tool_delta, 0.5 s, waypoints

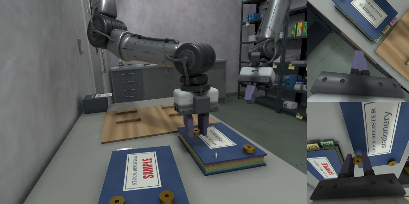R 93 192 441, 0 100 0, 99 0 15, 23. L 300 165 594, -43 81 -40, -68 0 73, 0. Base. Camera 1119, -2 25 97, 100 7 0

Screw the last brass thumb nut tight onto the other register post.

R451519510500499473495 L500501500501500500501 B500500500
